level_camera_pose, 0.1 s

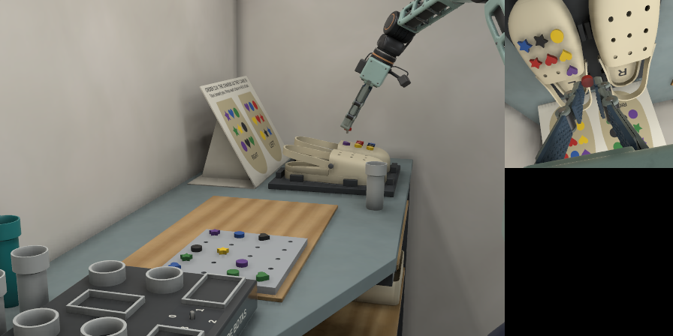R 263 238 1682, -44 89 12, -27 -1 -96, 19. Base. Camera 401, 0 21 98, 100 0 0
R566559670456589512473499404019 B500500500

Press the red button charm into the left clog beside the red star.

R569561682456589513472500404009
